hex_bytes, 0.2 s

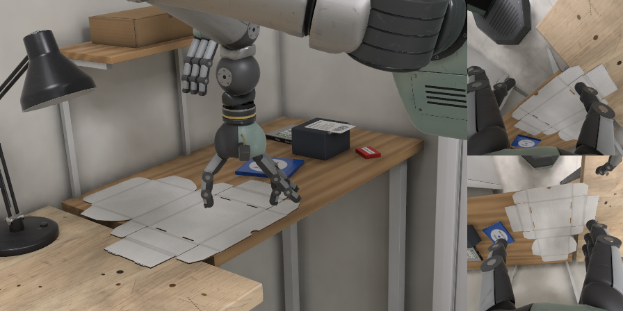R -44 308 1409, 1 100 0, -69 0 -72, 126, tips 0 -75 145, 23 74 147, 0 74 147, -23 74 147. L -14 487 1206, -3 100 1, -100 -3 -1, 101, tips 0 61 146, 23 -98 134, 0 -58 147, -23 -98 134. Base. Camera 616, -2 32 95, 100 6 0

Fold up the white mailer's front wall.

7B27A59887ED7F28300008008008008008008008008008008008008007637798AA81B82C9735028007D780280080080080084C800800800800800800800
